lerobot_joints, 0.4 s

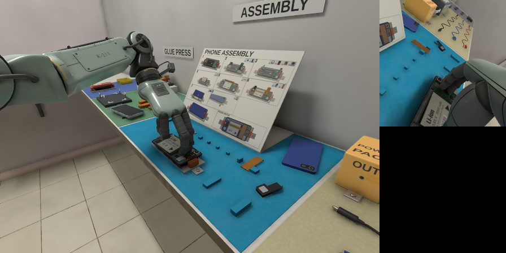R joints -41 12 86 -36 -111 106, 481 194 44, 0 0 -100, 28 -96 0, 89, tips 20 4 149, 30 111 149, 8 114 149, -13 48 79. Torso joints 782. Camera 374 -263 301, 29 86 -43, 94 -34 -4
{"j1.pos": -41.4, "j2.pos": 11.8, "j3.pos": 86.1, "j4.pos": -35.9, "j5.pos": -111.2, "j6.pos": 105.8, "grip.pos": 78, "thumb_x.pos": 20.0, "thumb_y.pos": 3.9, "thumb_z.pos": 148.7, "index_x.pos": 30.4, "index_y.pos": 110.5, "index_z.pos": 149.5, "middle_x.pos": 8.2, "middle_y.pos": 114.1, "middle_z.pos": 149.3, "ring_x.pos": -13.1, "ring_y.pos": 48.4, "ring_z.pos": 79.1, "t1.pos": 781.7}

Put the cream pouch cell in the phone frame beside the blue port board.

{"j1.pos": -41.4, "j2.pos": 11.7, "j3.pos": 87.8, "j4.pos": -36.2, "j5.pos": -112.4, "j6.pos": 104.7, "grip.pos": 82, "thumb_x.pos": 18.5, "thumb_y.pos": -0.9, "thumb_z.pos": 148.0, "index_x.pos": 30.5, "index_y.pos": 110.4, "index_z.pos": 149.4, "middle_x.pos": 8.2, "middle_y.pos": 112.8, "middle_z.pos": 150.1, "ring_x.pos": -13.1, "ring_y.pos": 48.3, "ring_z.pos": 79.0, "t1.pos": 781.7}
